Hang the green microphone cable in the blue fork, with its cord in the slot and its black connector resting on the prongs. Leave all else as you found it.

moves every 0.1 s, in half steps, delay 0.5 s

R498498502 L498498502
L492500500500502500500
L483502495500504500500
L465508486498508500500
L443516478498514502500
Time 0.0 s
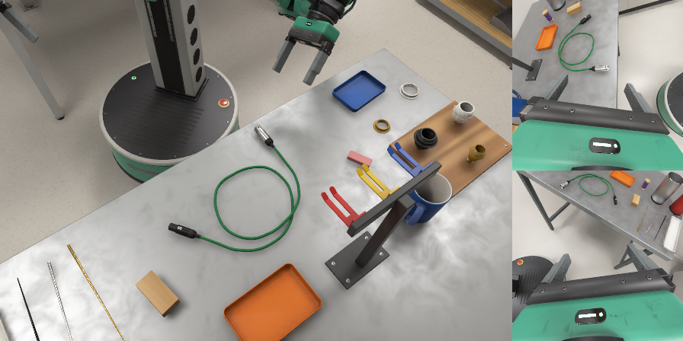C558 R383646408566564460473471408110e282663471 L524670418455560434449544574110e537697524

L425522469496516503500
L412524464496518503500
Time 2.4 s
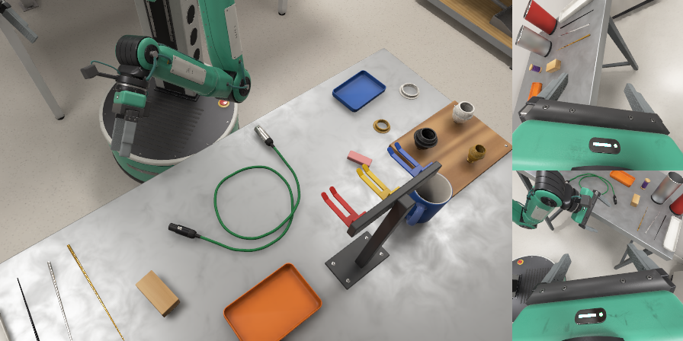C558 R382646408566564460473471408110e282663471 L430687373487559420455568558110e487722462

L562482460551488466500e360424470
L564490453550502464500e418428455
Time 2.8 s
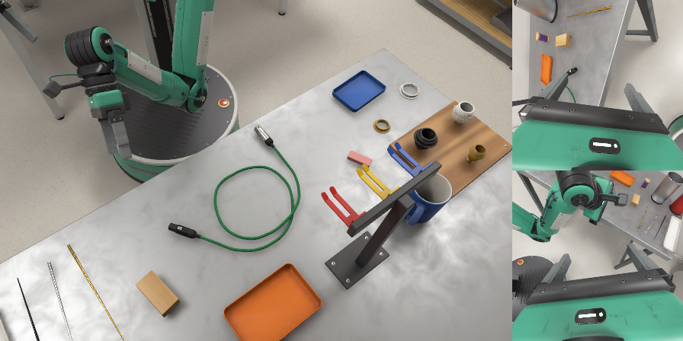C558 R382646408566564460473471408110e282663471 L435680367524572435451567556110e456716447

L555506447543532469460e519470452
L551510446541536470500e516474464
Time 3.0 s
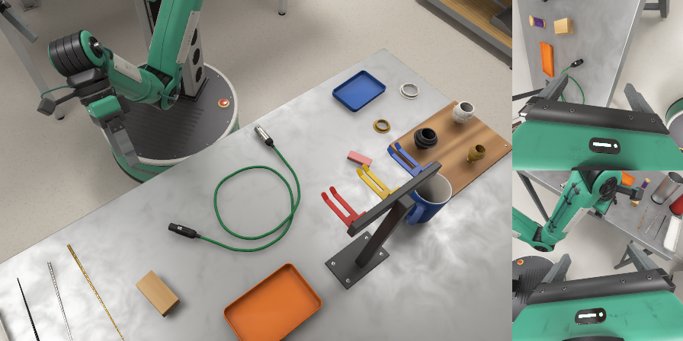C558 R382645408566564460473471408110e282663471 L440678363537579451454561564110e438710445

L543514447539540472500e503478475
L537516450536542473500e510486480
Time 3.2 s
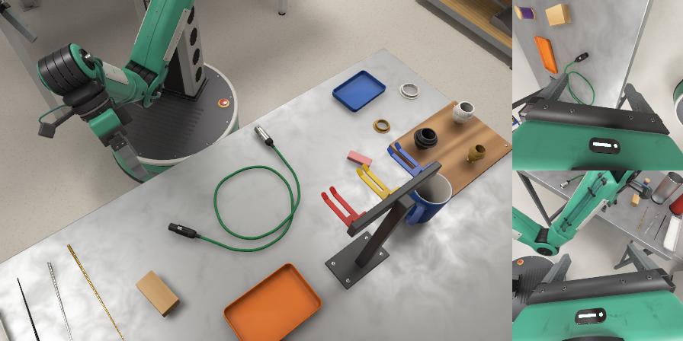C558 R382646408566564460473471408110e282663471 L447677357547581465464553576110e428701440

L532516455530540476500
L527516462525536481500
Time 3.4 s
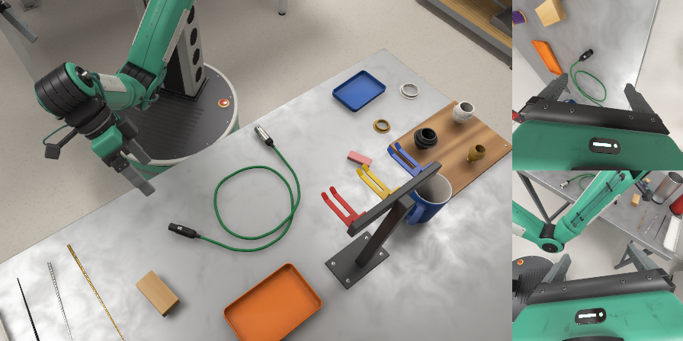C558 R382646408566564460473471408110e282663471 L453677351553581475478542588110e428697434

L521512470519528484500
L511508482510520490500
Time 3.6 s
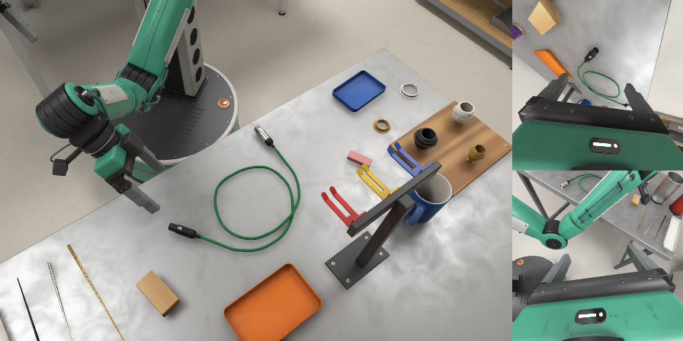C558 R382645408566564460473471408110e282663471 L458678346559578479495529596110e430694429

L506504491505512495500
L504500497
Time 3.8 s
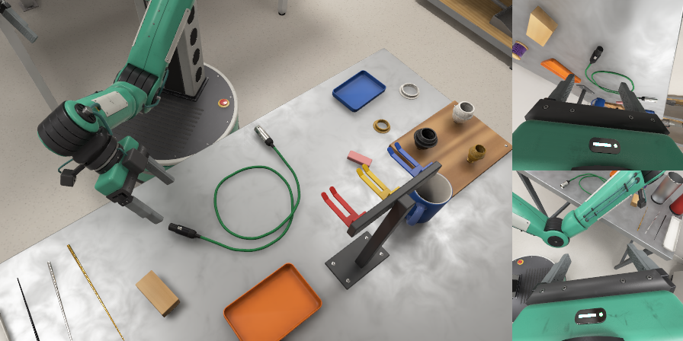C558 R382646408566564460473471408110e282663471 L462680340563575480512515598076e431692427

hold
L500498502500500500500
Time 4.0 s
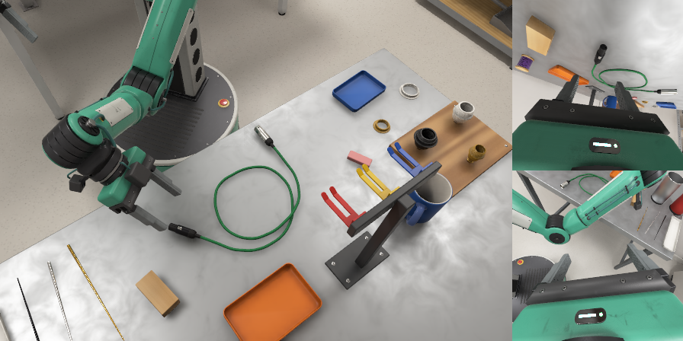C558 R382646408566564460473471408110e282663471 L464682336566572479525505597070e434692425

hold
L502500502500500500476
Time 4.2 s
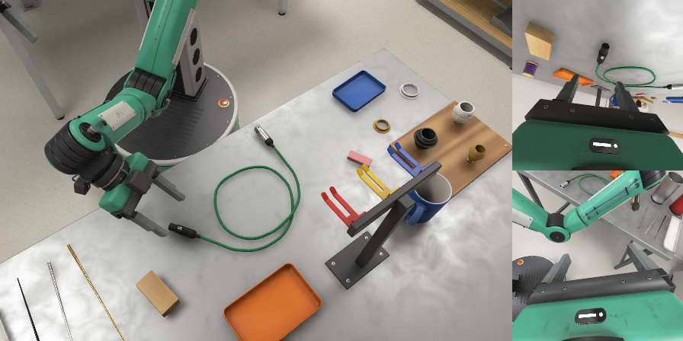C558 R382646408566564460473471408110e282663471 L465683334567571477532501595070e436692425

L508506500
L513516502500502500500
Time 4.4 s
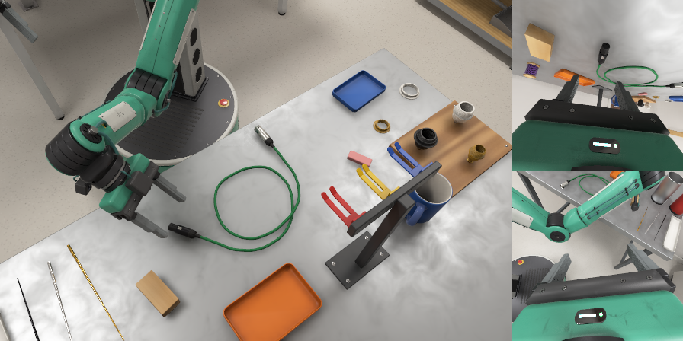C558 R382646408566564460473471408110e282663471 L465683334567571477533500595070e437693424

L513528502
L511534502
L508536500
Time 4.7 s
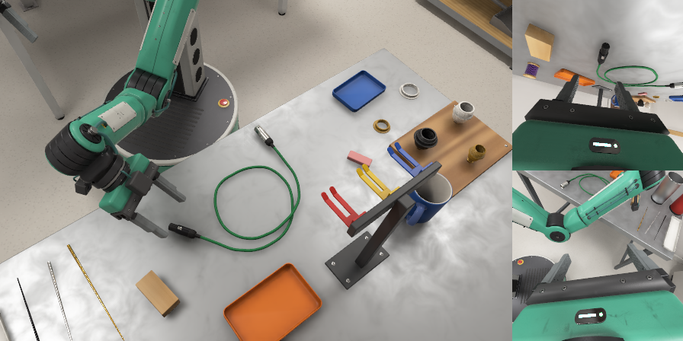C558 R382646408566564460473471408110e282663471 L465683334567571477533500595068e437693424

L504534501
L502530502
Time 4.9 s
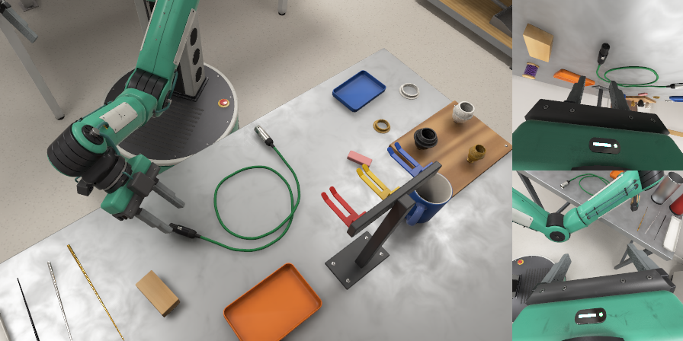C558 R382646408566564460473471408110e282663471 L466684334567571477533500594046e437693425

L502528502
L502524502
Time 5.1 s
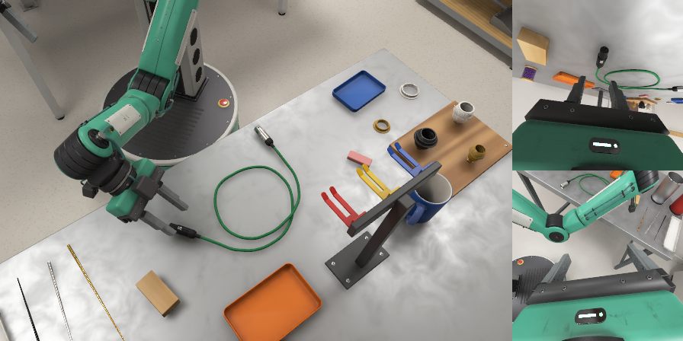C558 R382646408566564460473471408110e282663471 L467688334567571477533500594046e438695426

L502518502
L500512502
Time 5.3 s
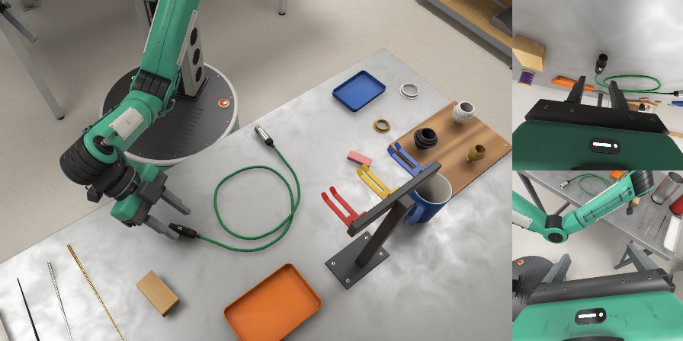C558 R382646408566564460473471408110e282663471 L468692334567571477533500594046e439696427

L500506502
L500502502
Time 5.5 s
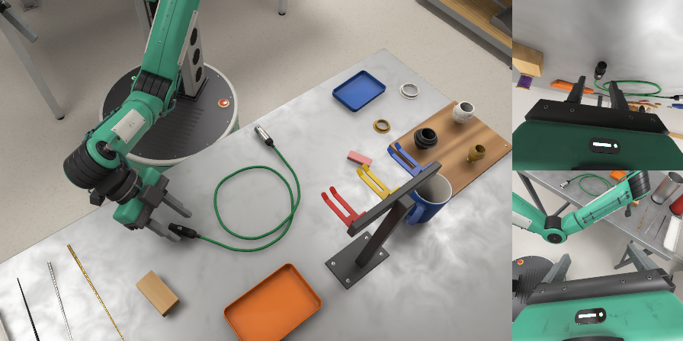C558 R382646408566564460473471408110e282663471 L468695334567571476533500594046e439698429

L500500502500500500460
L500498502500500500460
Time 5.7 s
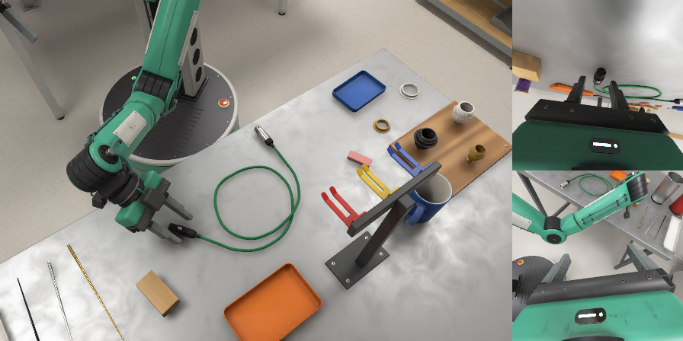C558 R382646408566564460473471408110e282663471 L468698334567571477533500594046e439699430

L500498502500500500460
hold
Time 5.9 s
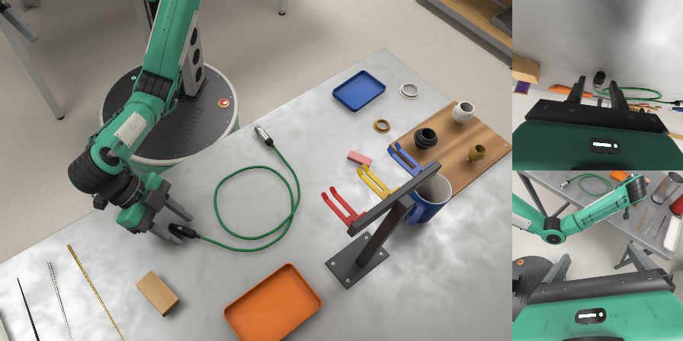C558 R382646408566564460473471408110e282663471 L468699334567571477533500594046e439699430

hold
hold
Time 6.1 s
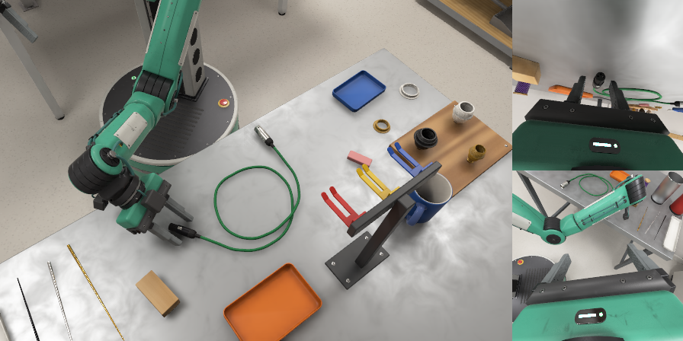C558 R382646408566564460473471408110e282663471 L468699334567571476533500594046e439699430

hold
hold
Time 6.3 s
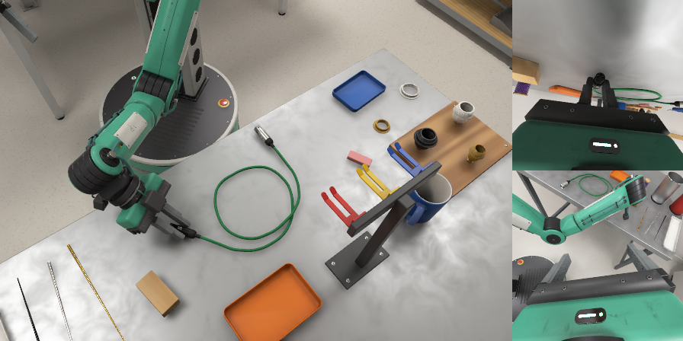C558 R382646408566564460473471408110e282663471 L468700334567571477533500594018e439699430

L503496504
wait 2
L500486502
L502472502
L505450503496498503500
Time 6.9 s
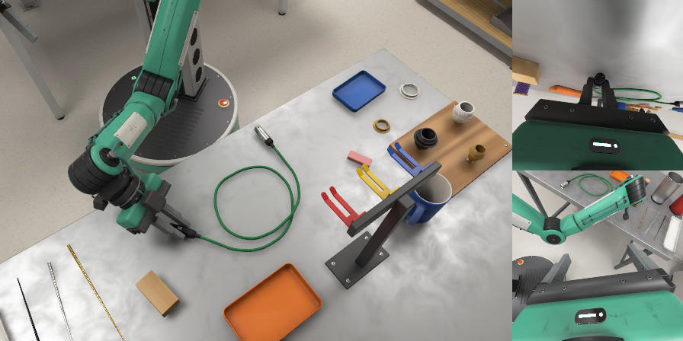C558 R382646408566564460473471408110e282663471 L468700334567571477533500594017e439699430

L507430505491494506500
L514412508483488509500
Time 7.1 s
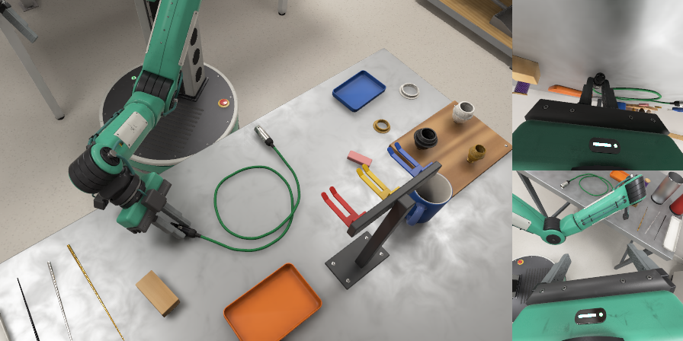C558 R382646408566564460473471408110e282663471 L469699334567571477533500594017e440700430

L520404510476484513500
L529402513468480516500e479466477
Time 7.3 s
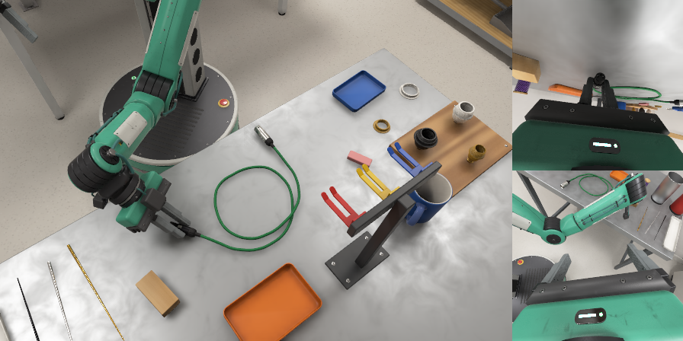C558 R382646408566564460473471408110e282663471 L468697334567571477533500594017e439699430

L536406516465474519500e468460480
L543410520462470524500e475460478
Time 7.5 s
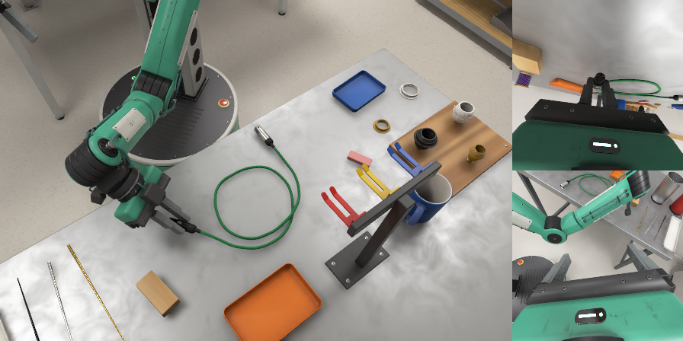C558 R382646408566564460473471408110e282663471 L469691334566571476532502595017e439698429

L551416521459468528500
L557424522457466531500
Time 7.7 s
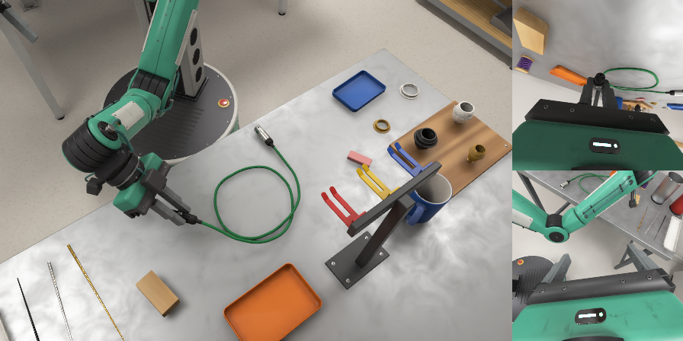C558 R382646408566564460473471408110e282663471 L471681335564572474527510596017e438695426

L559432521457466533500
L561438521460466534500
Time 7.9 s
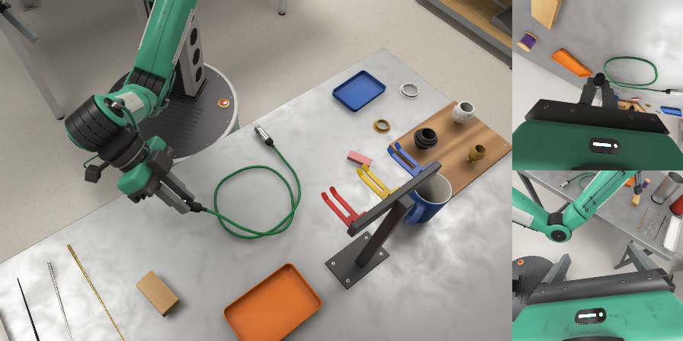C558 R382646408566564460473471408110e282663471 L474671336562573470518524595017e436691424

L563444521462464534500
L565450522462464536500
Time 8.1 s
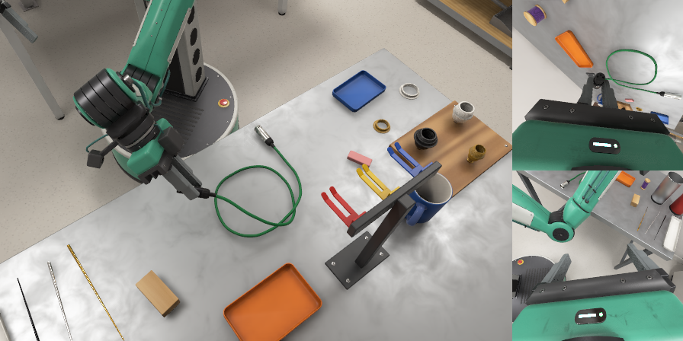C558 R382646408566564460473471408110e282663471 L479661338558574466504540592017e433687421

L567454522462464538500
L571458521465464539500
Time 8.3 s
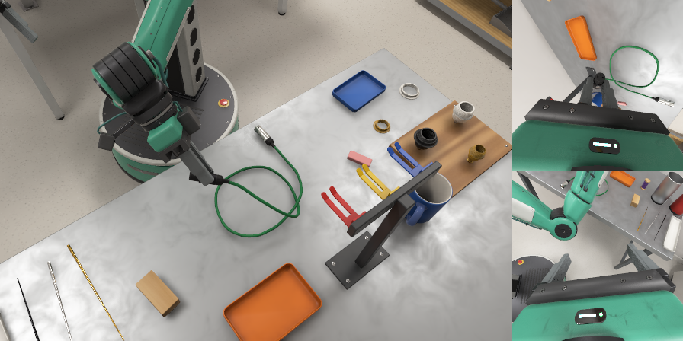C558 R382646408566564460473471408110e282663471 L485653340554575461487554583017e432683418

L571462521467466541500
L575466522467466543500
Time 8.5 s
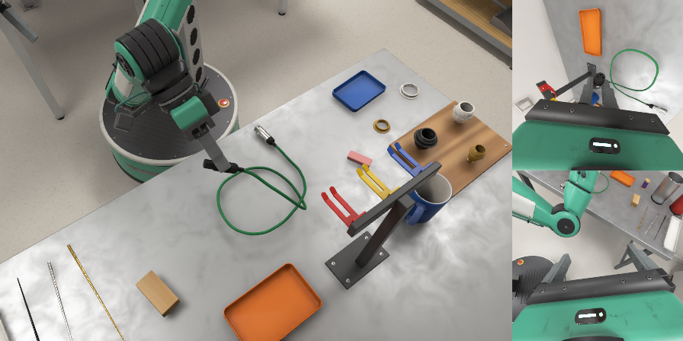C558 R382646408566564460473471408110e282663471 L492647342549575456469562572017e432678415

L579466522470464544500
L583470519472464546500e518414468
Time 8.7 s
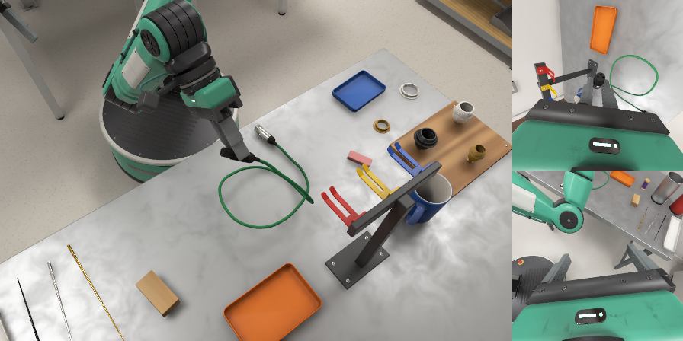C558 R382646408566564460473471408110e282663471 L499642345545575451450566556017e433673412

L585474516474466546500e523406469
L588476516474468546500
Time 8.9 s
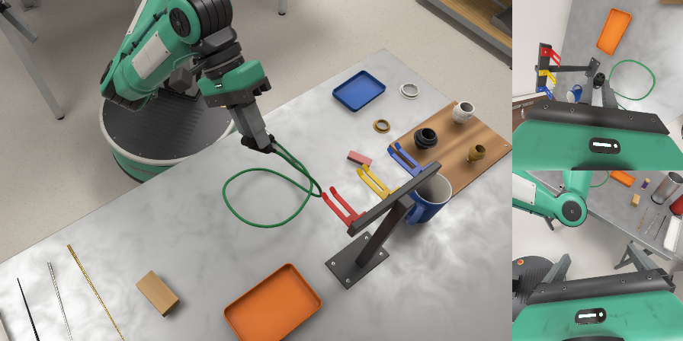C558 R382646408566564460473471408110e282663471 L507638347540575447434564540017e434668409

L594480515478468543500
L591484509483474538500
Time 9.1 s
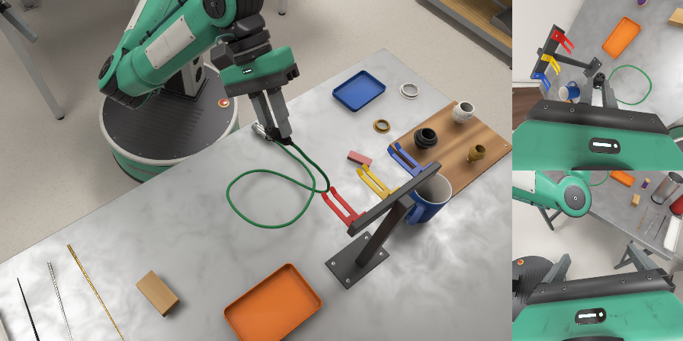C558 R382646408566564460473471408110e282663471 L515634349535574443419555522017e436661405

L585488506486478531500
L570492503490484522500
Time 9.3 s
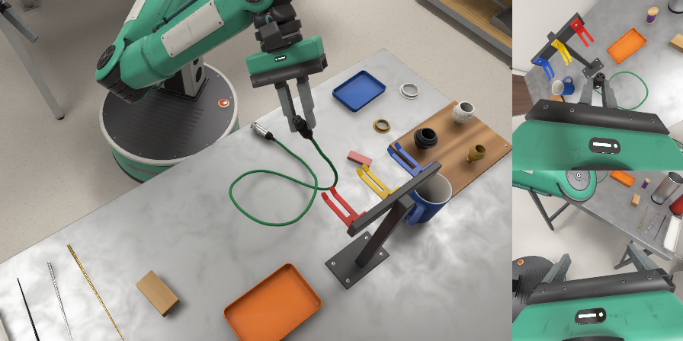C558 R383645408566564460473471408110e282663471 L525631350529574439409541506017e439651401

L551494500494492513500
L535494500497496505500
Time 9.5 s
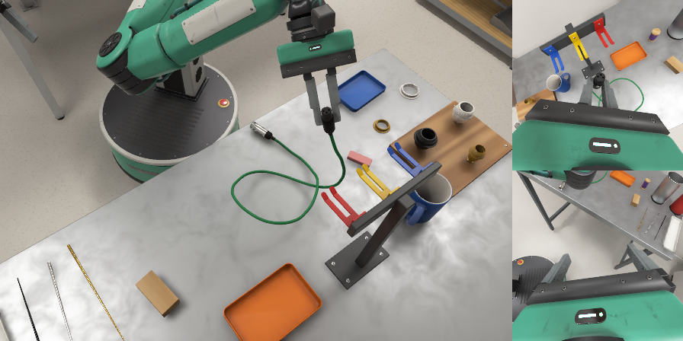C558 R382646408566564460473471408110e282663471 L535629352524573436403524491017e443641398

L520496500
hold
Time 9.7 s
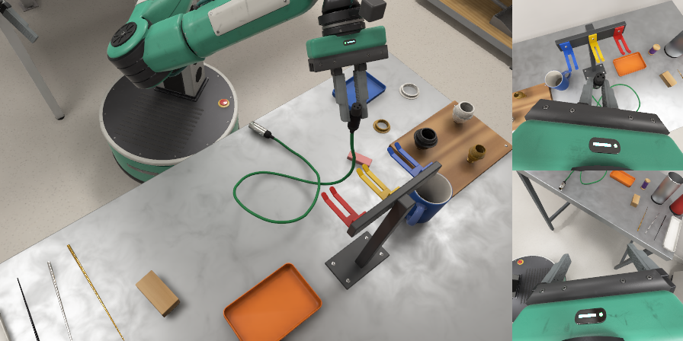C558 R383646408566564460473471408110e282663471 L545628352520572433402510481017e451633395

L500496502
hold
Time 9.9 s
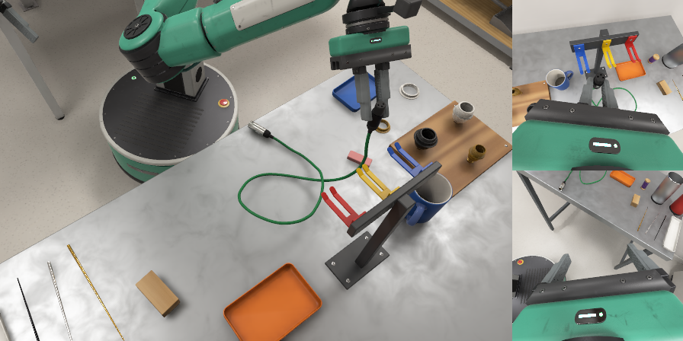C558 R383646408566564460473471408110e282663471 L552627352518571432403502476017e458629394

hold
hold
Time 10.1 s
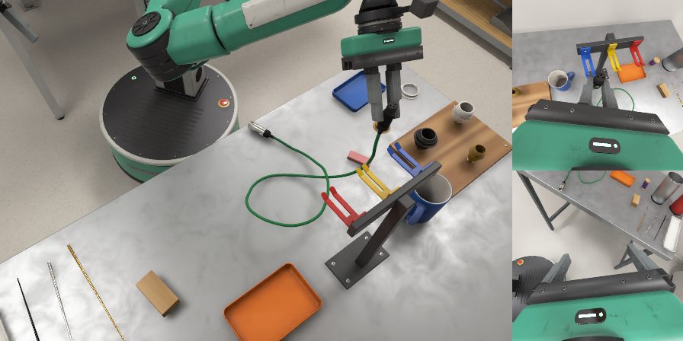C558 R383646408566564460473471408110e282663471 L555627352518571432403500475017e461627394

hold
L496496503
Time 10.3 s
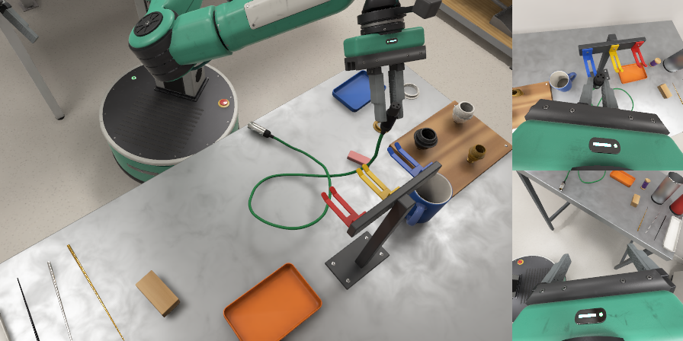C558 R383646408566564460473471408110e282663471 L556627352518571432403500475017e462627394

hold
hold
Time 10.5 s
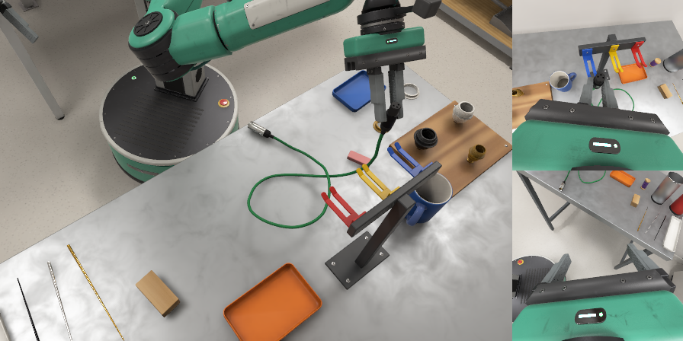C558 R383646408566564460473471408110e282663471 L556627352518571432403501475017e462627394

hold
hold
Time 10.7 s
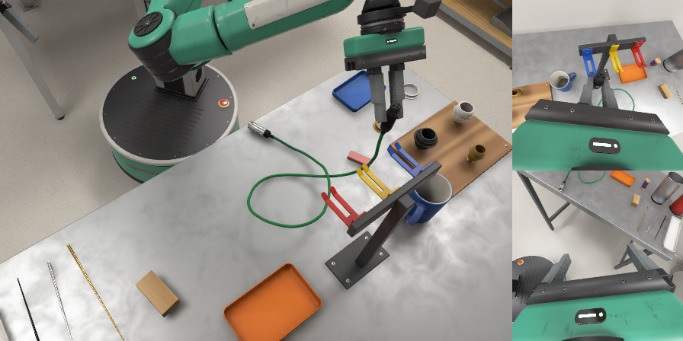C558 R383646408566564460473471408110e282663471 L556627352518571432403501475017e462627394

L502496500
L505496495498500502500
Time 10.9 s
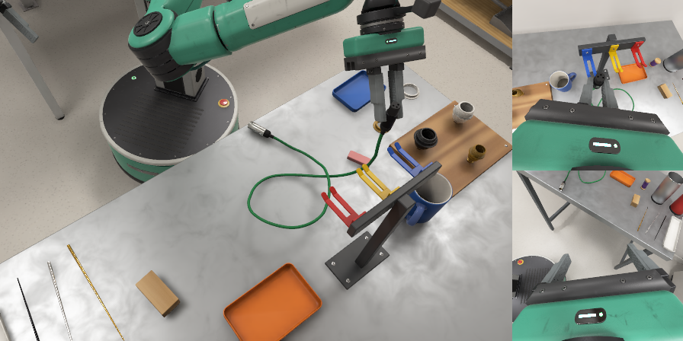C558 R383646408566564460473471408110e282663471 L556627352518571432403501475017e462627394

L512496488
L517496481500498502500
L518498476500496502500
L520498476
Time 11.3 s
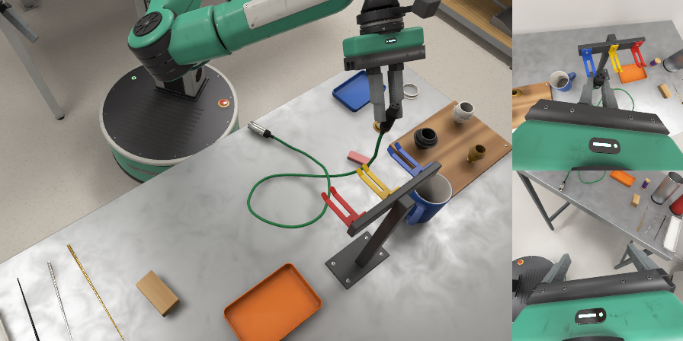C558 R383646408566564460473471408110e282663471 L556627352518571432403501475017e462627394

L520496476
L518498476
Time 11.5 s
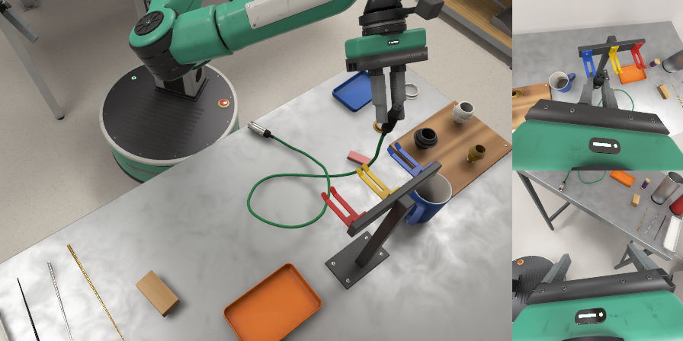C558 R383646408566564460473471408110e282663471 L557627351518571432403499475017e463626393

L515502481
L512506486
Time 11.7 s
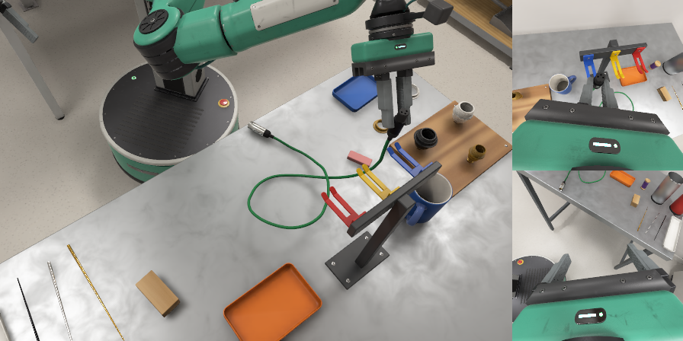C558 R383646408566564460473471408110e282663471 L559627348518571432404499474017e465625393

L507510493
L504514497
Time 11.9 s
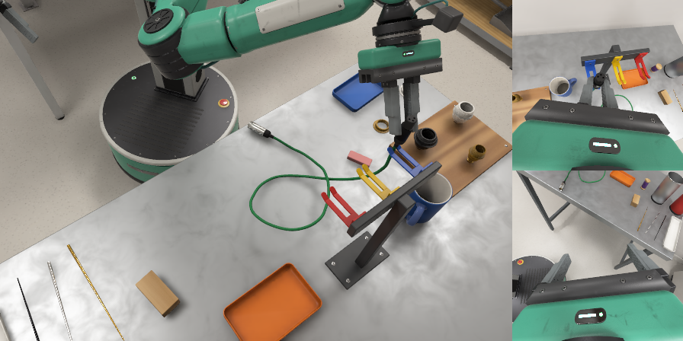C558 R383646407566564460473471408110e282663471 L561627345518571432404499473017e467625393

L500514500
L500512502500498502500
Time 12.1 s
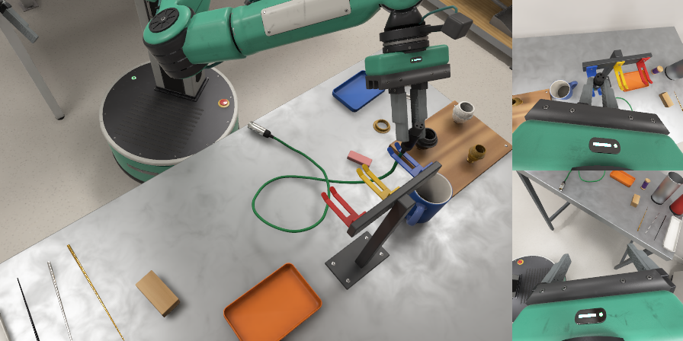C558 R383646408566564460473471408110e282663471 L563628342518571432404499473017e469624393

L498508502
L498504502500500500500
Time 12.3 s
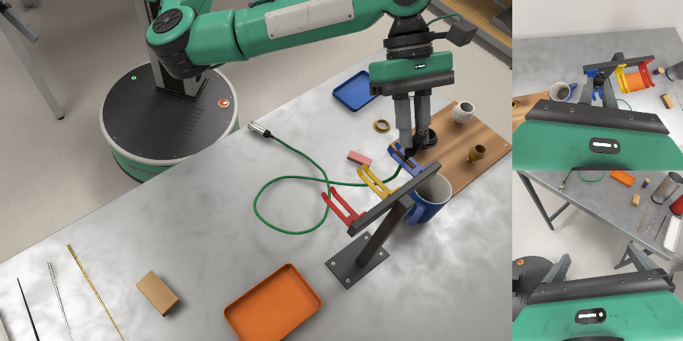C558 R383646408566564460473471408110e282663471 L564629340518571432404498473017e470625393

hold
hold
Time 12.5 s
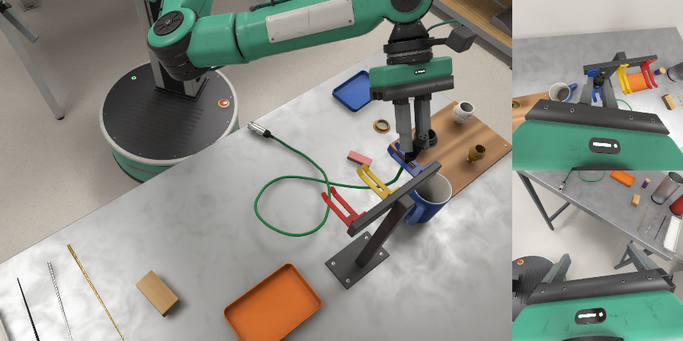C558 R383646408566564460473471408110e282663471 L565631340518571432404499473017e471626393

hold
hold
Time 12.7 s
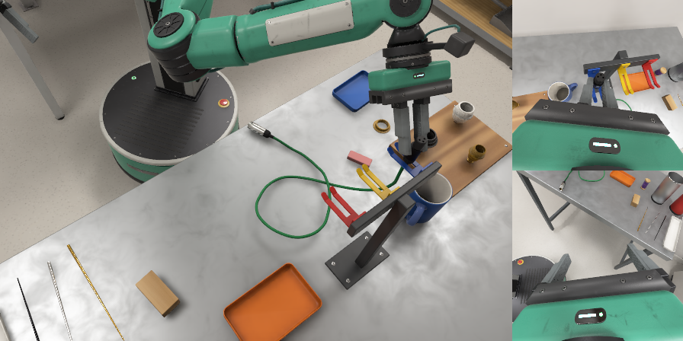C558 R383646408566564460473471408110e282663471 L565632340518571432404498472017e471626393

hold
hold
